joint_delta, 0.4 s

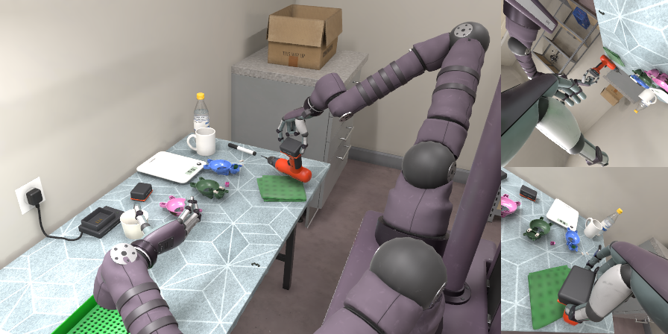R joints -70 -28 -95 136 -112 30 74, 473 -446 865, 0 0 -100, 96 -29 0, 40, tips 18 4 140, 15 80 140, 6 38 65, -9 37 57, -23 36 52. L joints 68 102 97 104 -36 60 -170, 616 84 906, 62 -77 17, 76 64 13, 102, tips 15 17 139, 21 -100 141, 4 -100 140, -12 -101 136, -28 -103 121. Torso joints 450. Camera 85 770 1505, 35 -79 -50, -91 -42 2

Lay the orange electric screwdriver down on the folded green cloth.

R382413416526374607608485t500540492i503461488m500499500r500499500l500500500 L500500500501500500500499t500499500m500500500r500500500l500501500
